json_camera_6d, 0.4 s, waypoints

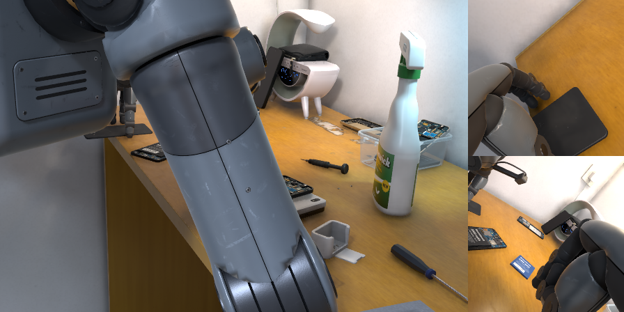R -12 -57 979, -2 72 70, 6 -69 72, 0, tips 25 42 81, 23 47 124, 6 44 75, -13 40 67. L -237 -69 1288, -5 94 33, 40 32 -86, 85, tips 17 4 124, 28 -97 125, 6 -98 124, -13 -40 67. Base. Camera 377, 4 -95 -32
{"right": {"position": [-0.012, -0.057, 0.979], "rotation": [-0.998, -0.055, 0.032, 0.061, -0.693, 0.718], "gripper": 0.000, "thumb": [0.025, 0.042, 0.081], "index": [0.023, 0.047, 0.124], "middle": [0.006, 0.044, 0.075], "ring": [-0.013, 0.040, 0.067]}, "left": {"position": [-0.237, -0.069, 1.288], "rotation": [0.915, -0.089, 0.394, 0.400, 0.322, -0.858], "gripper": 0.085, "thumb": [0.017, 0.004, 0.124], "index": [0.028, -0.097, 0.125], "middle": [0.006, -0.098, 0.124], "ring": [-0.013, -0.040, 0.067]}, "base": [0.000, 0.000, 0.000]}

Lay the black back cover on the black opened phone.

{"right": {"position": [-0.013, -0.057, 0.980], "rotation": [-0.998, -0.055, 0.032, 0.061, -0.693, 0.718], "gripper": 0.000, "thumb": [0.024, 0.044, 0.080], "index": [0.023, 0.049, 0.125], "middle": [0.006, 0.044, 0.075], "ring": [-0.013, 0.040, 0.067]}, "left": {"position": [-0.238, -0.068, 1.288], "rotation": [0.915, -0.089, 0.393, 0.400, 0.319, -0.859], "gripper": 0.083, "thumb": [0.017, 0.001, 0.124], "index": [0.028, -0.096, 0.125], "middle": [0.006, -0.097, 0.124], "ring": [-0.013, -0.040, 0.066]}, "base": [0.000, 0.000, 0.000]}
